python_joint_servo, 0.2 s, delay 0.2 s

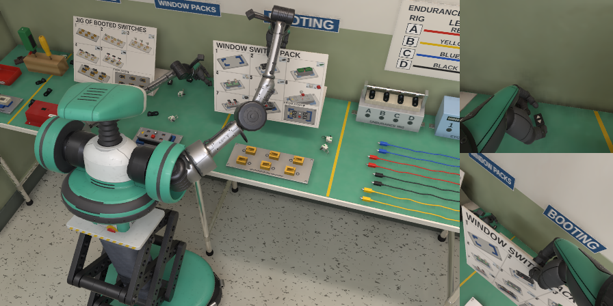R joints 124 41 -57 46 80 -104 -2, 617 -362 370, -14 14 -98, 97 20 -11, 0, tips 16 37 124, 21 50 126, 5 48 123, -12 46 121, -27 49 110. L joints 81 1 -52 47 23 -55 82, 786 -26 35, 27 -50 -82, -88 -48 0, 24, tips 15 -19 124, 15 -74 126, 6 -43 74, -10 -40 66, -22 -39 60. Torso joints 154. Base. Camera -661 -735 1338, 61 27 -75, 34 -94 -6
right.servo_j([2.168, 0.717, -0.999, 0.795, 1.389, -1.809, -0.033])
right.gripper.move(0.000)
right.move_thumb(0.016, 0.037, 0.124)
right.move_index(0.021, 0.050, 0.126)
right.move_middle(0.005, 0.048, 0.123)
right.move_ring(-0.012, 0.046, 0.121)
right.move_little(-0.027, 0.049, 0.110)
left.servo_j([1.412, 0.018, -0.913, 0.828, 0.404, -0.967, 1.432])
left.gripper.move(0.024)
left.move_thumb(0.015, -0.019, 0.124)
left.move_index(0.015, -0.074, 0.126)
left.move_middle(0.006, -0.043, 0.074)
left.move_ring(-0.010, -0.040, 0.066)
left.move_little(-0.022, -0.039, 0.060)
torso.move(0.154)
base.move(0.000, 0.000, 0.000)

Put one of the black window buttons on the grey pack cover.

right.servo_j([2.171, 0.716, -0.999, 0.794, 1.388, -1.811, -0.033])
right.move_thumb(0.018, 0.069, 0.109)
right.move_index(0.019, 0.029, 0.115)
right.move_middle(0.005, 0.043, 0.120)
right.move_ring(-0.012, 0.043, 0.120)
right.move_little(-0.027, 0.050, 0.110)
left.servo_j([1.408, 0.019, -0.914, 0.830, 0.400, -0.965, 1.436])
left.move_thumb(0.015, -0.019, 0.125)
left.move_middle(0.006, -0.044, 0.074)
left.move_little(-0.021, -0.039, 0.059)
